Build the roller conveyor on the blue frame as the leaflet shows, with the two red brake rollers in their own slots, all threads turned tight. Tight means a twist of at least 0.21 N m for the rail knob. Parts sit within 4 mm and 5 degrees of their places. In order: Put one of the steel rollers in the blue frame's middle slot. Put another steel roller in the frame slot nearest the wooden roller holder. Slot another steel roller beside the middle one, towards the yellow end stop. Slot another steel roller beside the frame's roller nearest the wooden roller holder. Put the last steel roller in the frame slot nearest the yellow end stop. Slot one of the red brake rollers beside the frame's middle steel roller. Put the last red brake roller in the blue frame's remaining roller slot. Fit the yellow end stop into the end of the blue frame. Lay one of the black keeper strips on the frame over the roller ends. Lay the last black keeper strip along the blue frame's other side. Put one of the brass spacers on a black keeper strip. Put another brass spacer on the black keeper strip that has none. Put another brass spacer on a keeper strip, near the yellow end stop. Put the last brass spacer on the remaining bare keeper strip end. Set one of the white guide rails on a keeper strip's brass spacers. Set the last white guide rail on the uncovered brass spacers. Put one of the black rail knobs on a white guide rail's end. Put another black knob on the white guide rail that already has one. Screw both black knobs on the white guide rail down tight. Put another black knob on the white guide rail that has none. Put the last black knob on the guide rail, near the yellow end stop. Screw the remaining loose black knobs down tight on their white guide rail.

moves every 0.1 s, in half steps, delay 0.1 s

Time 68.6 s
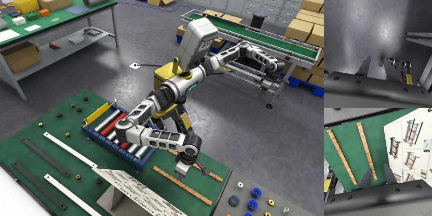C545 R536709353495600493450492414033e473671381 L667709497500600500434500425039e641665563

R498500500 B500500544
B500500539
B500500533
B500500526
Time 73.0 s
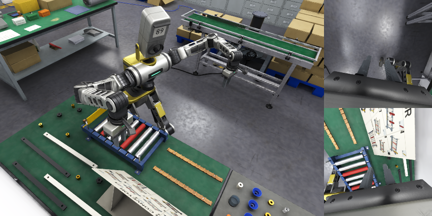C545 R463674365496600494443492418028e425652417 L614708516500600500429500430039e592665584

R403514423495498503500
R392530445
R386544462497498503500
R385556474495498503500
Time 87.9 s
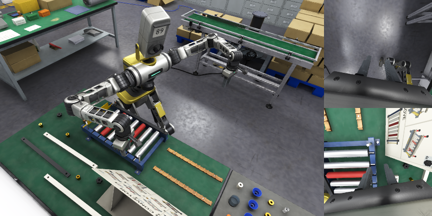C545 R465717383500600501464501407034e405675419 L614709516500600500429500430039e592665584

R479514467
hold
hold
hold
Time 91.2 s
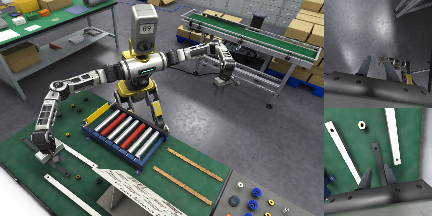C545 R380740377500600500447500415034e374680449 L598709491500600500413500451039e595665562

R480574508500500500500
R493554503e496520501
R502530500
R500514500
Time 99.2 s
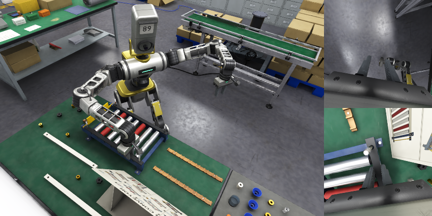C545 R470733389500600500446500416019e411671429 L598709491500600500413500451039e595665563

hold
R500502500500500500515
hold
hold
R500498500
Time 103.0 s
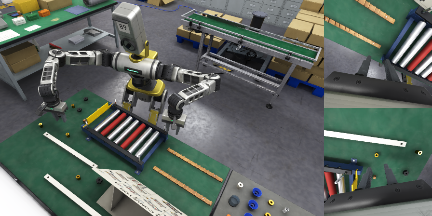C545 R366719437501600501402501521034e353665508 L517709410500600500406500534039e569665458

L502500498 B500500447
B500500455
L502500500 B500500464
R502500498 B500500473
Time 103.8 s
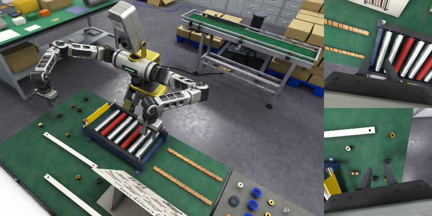C545 R349719457500600500407500537034e349665528 L494709403500600500414500550039e554665442

R498502500 B525499458
R496502501 L495500497 B531499446
B533499445
B528499453
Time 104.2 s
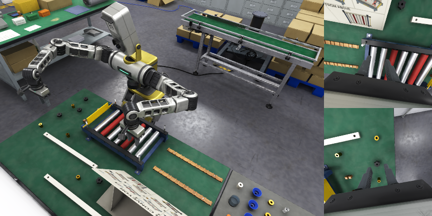C545 R332719464500600500413500550034e342665536 L467709391500600500422500562039e532665421

B519499468
B507499486
R502498498 L506500501
L506500501
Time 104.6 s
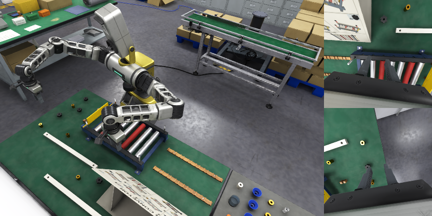C545 R325719468500600500417500555034e339665539 L456709387501600500425501567039e522665413

hold
hold
hold
R501502496 L496502499500500500495
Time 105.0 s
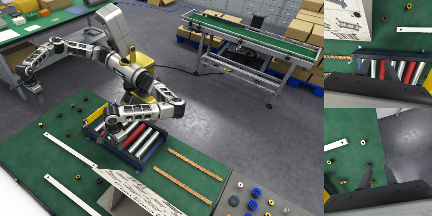C545 R326719468500600500416500555034e340665539 L457709388500600500425500566039e523665413

R504518474500504500500 L470518487497502503500
R508538448500508500500 L440536476492502506500
R508556428500512500500 L417548467487504511500
R509564426500514500500 L406552462482506516500
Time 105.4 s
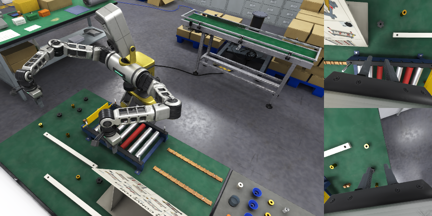C545 R326724461500600500419500558034e340666533 L448714384497600496426500567034e519665412

R507560440500512500500 L403554459479508520500
R505550460 L400556461479508520500e444508483
R502530480498502502500 L404558464481508520500e440512484
L409562465483506519500
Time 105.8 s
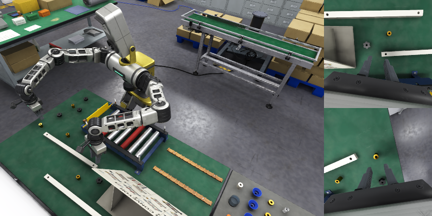C545 R328736449500600500423500563034e344674519 L425727375482597482431500572034e503667407

L430560472487504513500
L453552481
L477532491
hold
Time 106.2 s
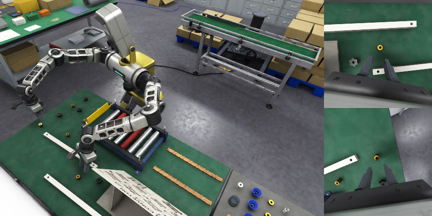C545 R328737449500600500423500564034e344674519 L414738371476594477432501573034e495671405

L500500500
L500498500500500502500
hold
R498504498 L497504495
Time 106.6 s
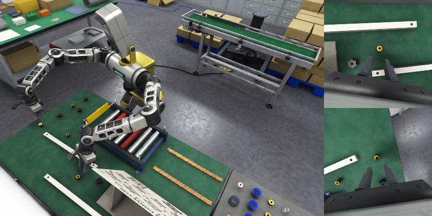C545 R328736449500600500423500563034e344674519 L414738371475594477432500573034e495671405

R489530487 L478522479
R481560475502502500500 L461544464500500502500
R484574480 L464558467
R495564493500500500500 L478556479
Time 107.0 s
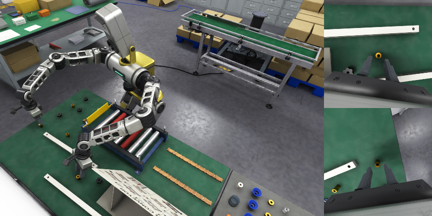C545 R325747446500600501423500564034e346680513 L408746366475594477432500573034e487676405

R500538502 L490536491
R500516500 L495516497
R500504500
hold
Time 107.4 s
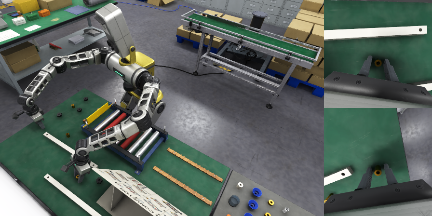C545 R325752446500600500423500564034e346683513 L407751364474594476432500573034e484679404

hold
R500500500500500500466 L500500500500500500466
hold
hold
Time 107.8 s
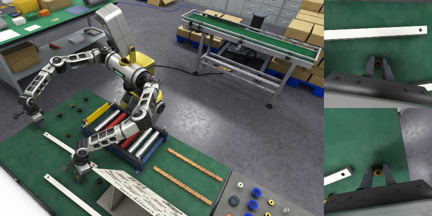C545 R325752446500600500423500564016e346683513 L406751364474594477432500573016e484679404

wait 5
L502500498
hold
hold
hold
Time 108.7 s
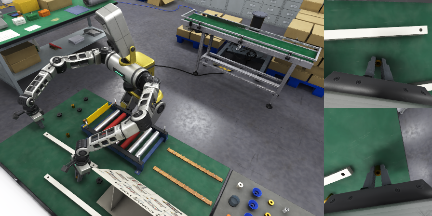C545 R325752446500600500423500564016e346683513 L407751364474594476432500573016e485679404

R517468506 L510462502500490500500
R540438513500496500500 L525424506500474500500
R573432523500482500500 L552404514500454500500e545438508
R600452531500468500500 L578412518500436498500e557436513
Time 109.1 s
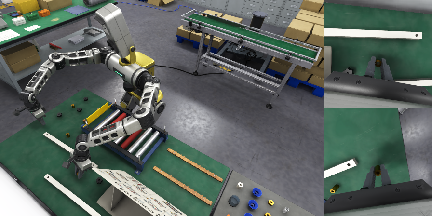C545 R333742448500600500420500560016e344676518 L412738366479594472419500559016e490671405

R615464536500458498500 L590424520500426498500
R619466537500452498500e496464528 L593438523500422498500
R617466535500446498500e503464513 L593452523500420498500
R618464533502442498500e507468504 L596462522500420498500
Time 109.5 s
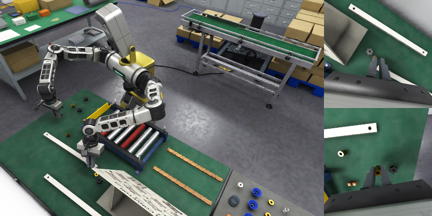C545 R358735455499600500404499529016e343668525 L432724370497594465400499507000e502662408

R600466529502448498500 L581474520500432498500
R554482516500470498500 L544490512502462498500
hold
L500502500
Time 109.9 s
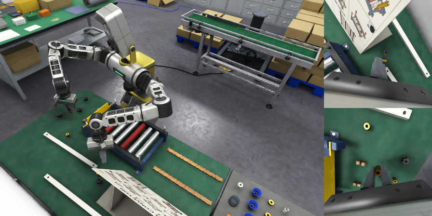C545 R371730459500600500400500505016e344665525 L443720372508594466403500476000e507661410

R500500498
R502500500 L500500500500500500527
R523492507500494500500 L496480499504506501500
R557478519500482500500 L490448500508516502500
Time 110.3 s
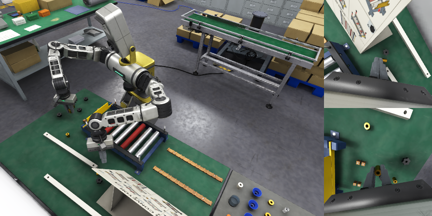C545 R373730460500600500400500504016e344665525 L442719372508594467403500478028e507661410

R588466528500468500500 L475438501516532502500
R603460534500456500500 L459454499526548502500
R609460535500448500500 L451480497533556501500
R612460538500444500500 L452500495533558497500
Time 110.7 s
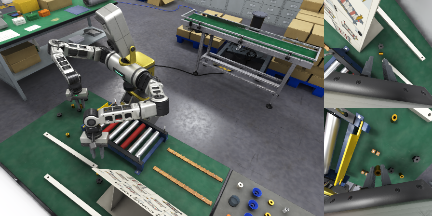C545 R391723465500600500402500479016e346661523 L436709372500598480400501503027e505659410

R612458538502442498500e539466462 L460518497530558493500
R611458535502442498500 L465528500529560490500
R613458536500446498500 L477536501529560488500
R613460536500450500500 L485540503528560486500
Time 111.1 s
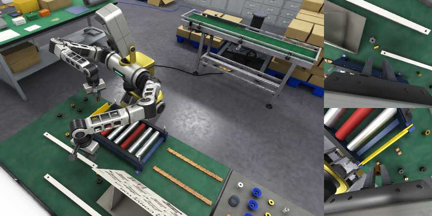C545 R418713474500600500423500437016e357652512 L428714372504600506414501550027e486664407

R602472531500462500500 L493542503525558481500
R582488527500478498500 L498542502523558479500
R553498518500490498500 L502546500520560476500
L504550499516560473500
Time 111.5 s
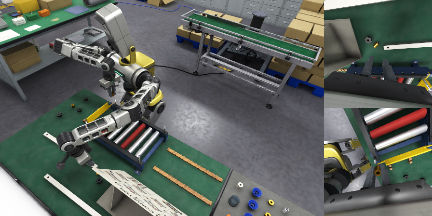C545 R435710480499600500437499423016e368648504 L427724373525595518443500582027e468672409

L507554497514556473500
L505558495510552474500
L505544497506538481500
L502520498502518490500
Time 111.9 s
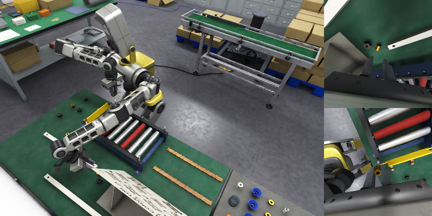C545 R436710480500600500437500423016e368648504 L428735372547587512476500597027e455681414

hold
hold
hold
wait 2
L498500498
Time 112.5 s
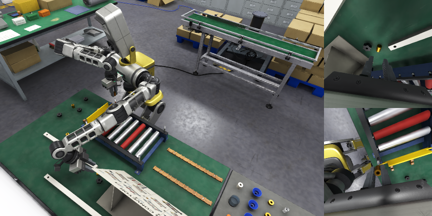C545 R436710480500600500437500423016e368648504 L428735372549587511478500597027e454681414

hold
hold
R502500500
hold
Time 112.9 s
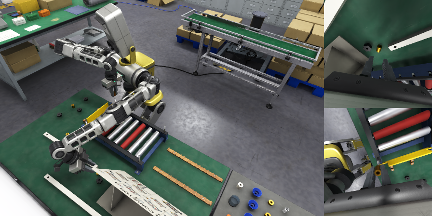C545 R436710480500600500437500423016e368648503 L428735372549587511478500597027e453682415

R500512500 L500522500
R498530498500502498500 L500556500
R498534498 L506572501
R500524498 L518566504
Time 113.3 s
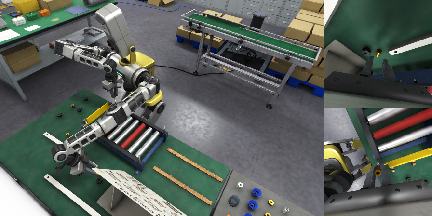C545 R436714479500600500436500423016e368649503 L428743372549587511478500597027e453685415

R500514500 L521544505500500502500
R500510500 L514522503500500502473
R500510500 L504506501
R500512500
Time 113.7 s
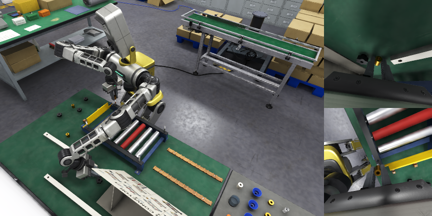C545 R436717479500600500436500423016e368651502 L431751372548587511478500597016e459687412

R500512500
hold
hold
R500506500 L500494500
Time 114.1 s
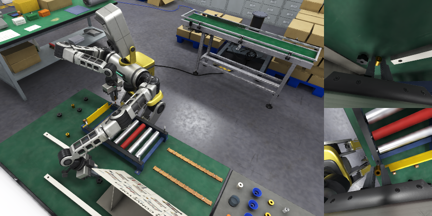C545 R436719479500600500436500423016e368652501 L431751372548587511478500597016e459687412

R500540500 L498460500498504508500
R500572500 L498420500496508518500e556424478
R502564500 L500396498495514530500
R500534500 L502392498495520540500
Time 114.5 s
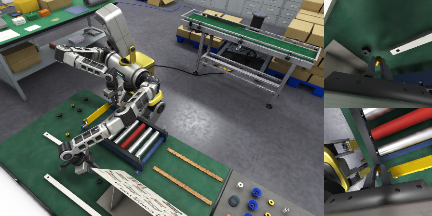C545 R436730479500600500436501423016e368656498 L431737372538592506484500599016e470674408

R500512500 L508398500496524546500
L516408504498524547500
L529426507500522547500
L545444510502522548500
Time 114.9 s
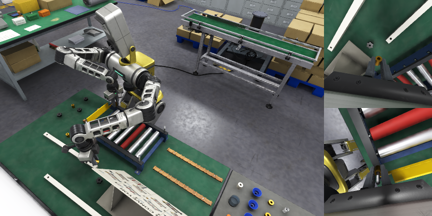C545 R436731479500600500436500423016e368657497 L434717373504600500501500600016e496665407

L559464513504524548500
L566480515506524546500
L568488515508524545500
L570490518510524545500
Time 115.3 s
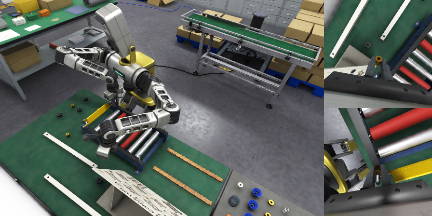C545 R436731479500600500436500423016e368657497 L448711376470595506519500598016e524673412

L572492518510524545500
L576492517512524546500
L581490514517524545500
L586488509519524543500
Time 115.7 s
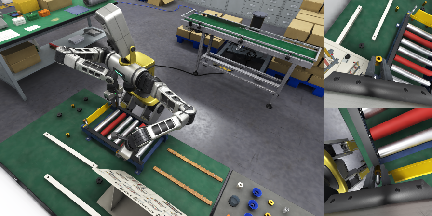C545 R436731479500600500436500423016e368657497 L462710379445582519534501594016e538680419

L594484503519524543500
L599482496519522541500
L592492492517520533500
L574506490513516523500
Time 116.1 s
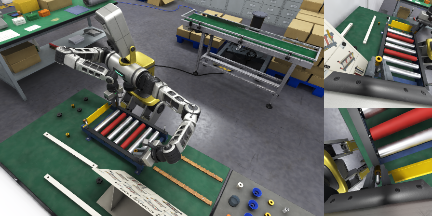C545 R436731479500600500436500423016e368657497 L482706379428557539548501588016e545685425

L540508495508508512500
L513504499
hold
hold
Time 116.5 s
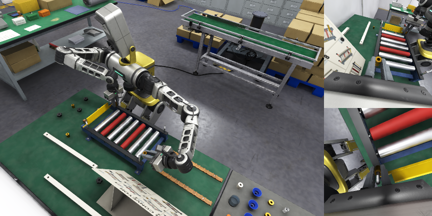C545 R436731479500600500436500423016e368657497 L490707378426549546553500585016e543685424

hold
hold
L498500500
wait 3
R500502500500500500518
hold
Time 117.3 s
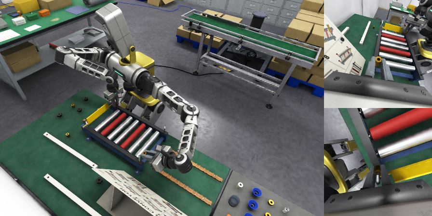C545 R436731479500600500436500423020e368657497 L490707378426550546553500585016e543685423

hold
hold
R500478500 L486510509
R500442500 L460528524500502500500
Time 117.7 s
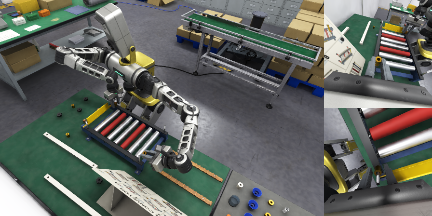C545 R436731479500600500436500423034e368657497 L489708378426550546553500585016e543685423

R494410501 L455534529
R483390504e486452544 L476526515
R456404513500504500500e466462560 L495516503
R419438523500512500500 L500510500
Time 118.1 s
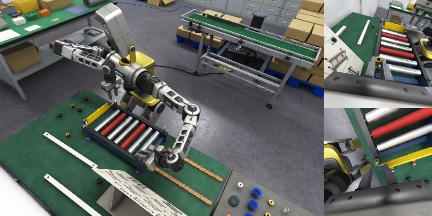C545 R431709480500600500435500424034e364648507 L483714382427550546553500585016e545686425

R389476528500524500500 L498510500
R379500528502534502500 L498512500
R376514523502544502500 L500510500
R375522519502550500500
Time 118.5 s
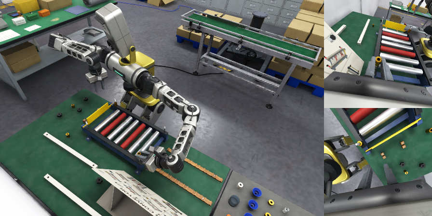C545 R410707486500600500422500437034e351651522 L483716382427550546554500584016e545686425

R375526519500554500500
R375528517500556502500
R377532519502554502500e476536595
R376536521502554502500
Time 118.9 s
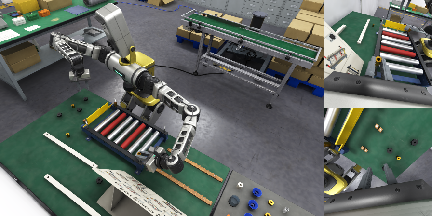C545 R381713490501600500403501477034e339662550 L483716382427550546553500584016e545686425

R389550520502550502500
R410578519502546500500
R440594513500538502500
R470592507500526502500
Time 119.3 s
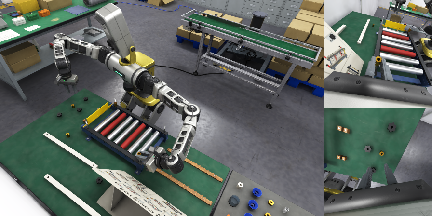C545 R362727494501600500401501510034e337672562 L483716382427550546553500585016e545686425

R489566504500514502500
R496532501
hold
hold
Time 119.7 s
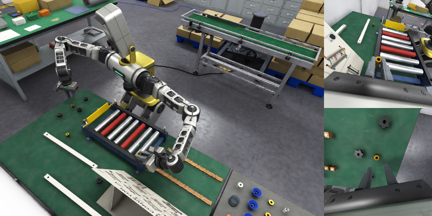C545 R360736495500600500401500516034e337675563 L483716382427550546553500584016e545686425

hold
R498532481 L500542500
R497564467 L500578500
R497574475e496516464 L498570500
R498562491e499514479 L500536502
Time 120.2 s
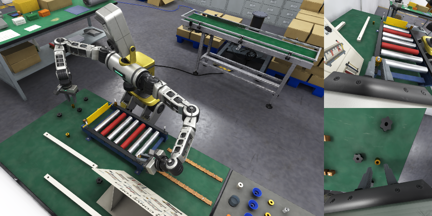C545 R360745490500600500401500516034e336678557 L483727382427549547554500584016e544687424

R500538500e500514492 L500512502
R500518500 Le500496500
hold
hold
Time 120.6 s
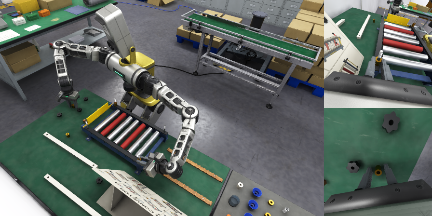C545 R359752490500600500401500516034e336679556 L483728382426549546553501585016e544687424

hold
R500500500500500500466
hold
hold
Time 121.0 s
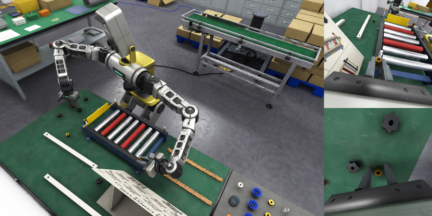C545 R359752490500600500401500516017e336679556 L483728382426549546553501585016e544687424

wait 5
R498498498
hold
hold
hold
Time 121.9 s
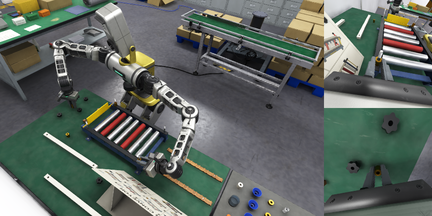C545 R359752490500600500401500516016e336679556 L483728382426549546553501585016e544687424

L500500500500500500500
hold
R500500500
hold
L500500500500500500518
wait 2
